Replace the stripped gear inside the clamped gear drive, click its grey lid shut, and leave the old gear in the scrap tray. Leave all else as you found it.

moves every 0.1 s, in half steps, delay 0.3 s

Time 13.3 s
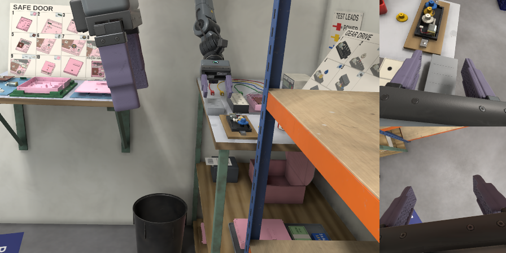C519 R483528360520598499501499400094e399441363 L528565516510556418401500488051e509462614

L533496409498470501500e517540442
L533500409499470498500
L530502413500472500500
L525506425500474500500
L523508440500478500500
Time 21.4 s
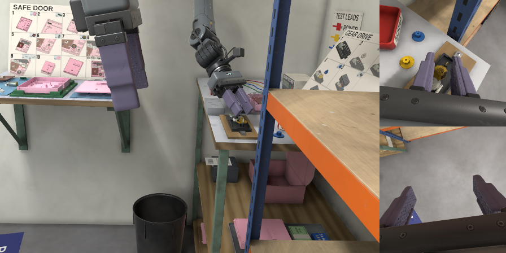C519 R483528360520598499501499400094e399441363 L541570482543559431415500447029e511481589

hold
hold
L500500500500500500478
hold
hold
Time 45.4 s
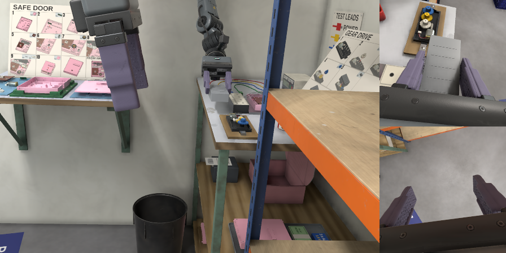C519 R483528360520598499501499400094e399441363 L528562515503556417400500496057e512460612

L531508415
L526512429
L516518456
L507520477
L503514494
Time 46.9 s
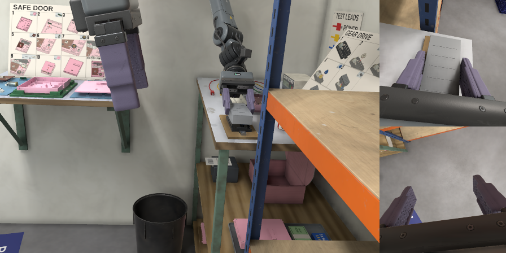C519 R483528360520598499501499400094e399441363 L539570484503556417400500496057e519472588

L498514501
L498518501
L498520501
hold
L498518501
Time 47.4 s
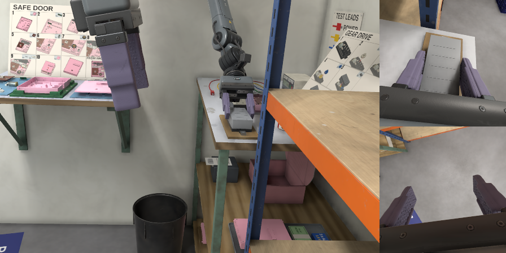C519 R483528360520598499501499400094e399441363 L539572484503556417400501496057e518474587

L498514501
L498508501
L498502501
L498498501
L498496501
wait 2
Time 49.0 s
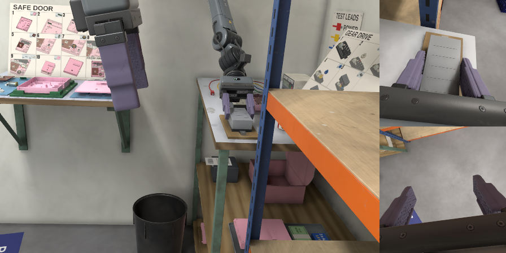C519 R483528360520598499501499400094e399441363 L539573484504556417400501496057e518474587

hold
L501496502
L501486502
L501470502501500502500
L499452503
L500440507
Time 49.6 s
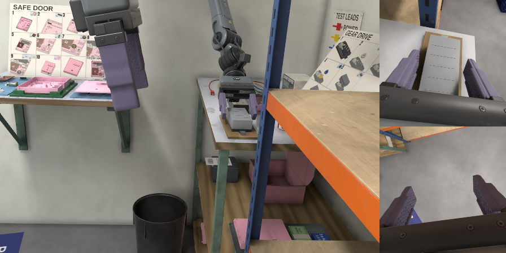C519 R483528360520598499501499400094e399441363 L539572484504556417400501496074e519473588

L499438522
L498442536
L498450548
L498460545
L499474533
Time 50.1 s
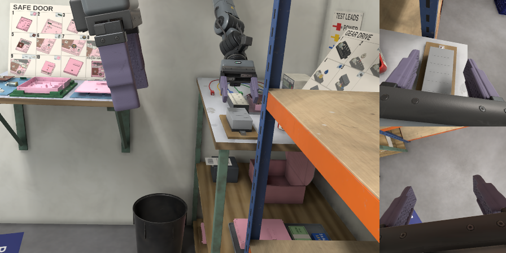C519 R483528360520598499501499400094e398441363 L539559487503557418400500496074e520465595

L499486519
L500494507
hold
hold
hold
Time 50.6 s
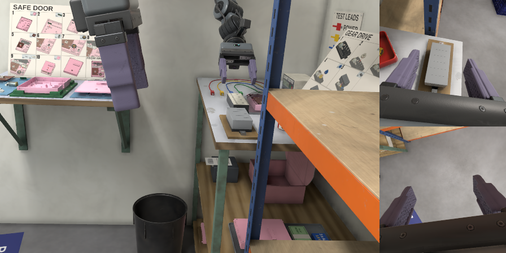C519 R483528360520598499501499400094e398441363 L538550497503557418400500496074e518457606

hold
hold
L501500497
hold
hold
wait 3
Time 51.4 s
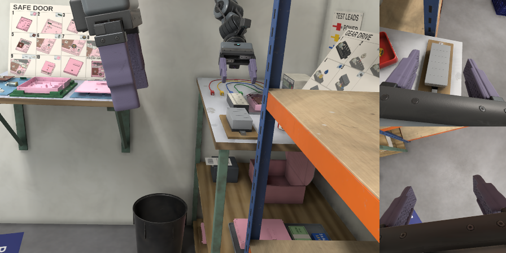C519 R483528360520598499501499400094e399441363 L538550497503556418400500496074e518457606

hold
hold
hold
hold
hold
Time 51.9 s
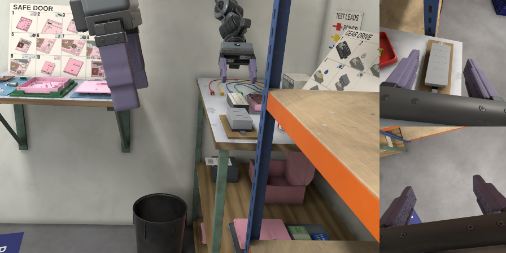C519 R483528360520598499501499400094e399441363 L538550497503556418400500496074e518457606

hold
hold
hold
hold
hold
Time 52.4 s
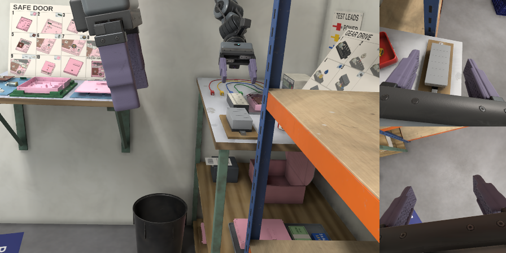C519 R483528360520598499501499400094e399441363 L538550497503556418400500496074e518457606

done
